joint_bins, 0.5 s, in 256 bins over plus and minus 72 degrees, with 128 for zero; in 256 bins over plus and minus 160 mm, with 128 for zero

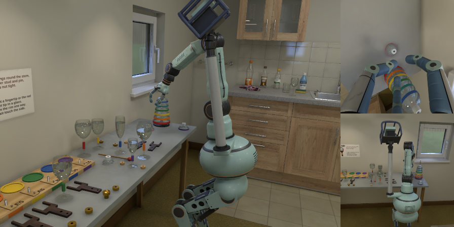R joints 21 -9 126 27 33 0, 398 -101 208, 42 4 -91, 70 -65 30, 36, tips 0 -7 146, 25 14 147, -37 21 147. Torso joints 154. Base. Camera -361 1622 611, 34 -91 -24, -93 -36 4

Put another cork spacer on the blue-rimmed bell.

93 140 123 92 125 177 65 128 128 128 128 128 128 128 128 128 128 128 128 128
